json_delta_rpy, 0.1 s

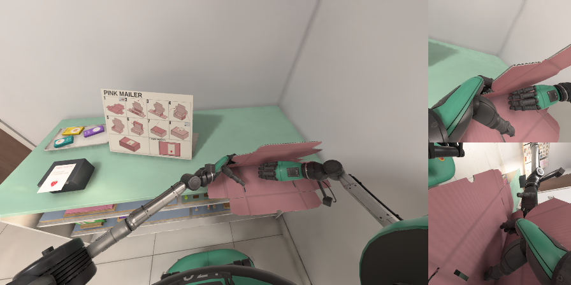R 412 -326 15, 58 2 -81, 0 100 3, 96, tips 15 -12 123, 21 106 124, 4 106 125, -13 107 122, -28 104 102. L 416 -176 68, -22 -88 -42, -96 28 -8, 95, tips 15 9 124, 21 -102 125, 4 -99 125, -12 -99 122, -28 -102 104. Base. Head -8 42. Camera 119 -11 573, 67 -10 -73, -14 -99 1

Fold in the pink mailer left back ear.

{"right": {"grip": 0.91, "index": {"index_x": 0.0, "index_y": -1.0, "index_z": -0.3}}, "left": {"position": {"x": 5.5, "y": -3.7, "z": 3.7}, "rotation": {"roll": -1.9, "pitch": 4.0, "yaw": 1.0}, "grip": 1.00, "index": {"index_x": 0.1, "index_y": -3.7, "index_z": -1.0}, "ring": {"ring_x": 0.0, "ring_y": -1.4, "ring_z": -0.7}}}
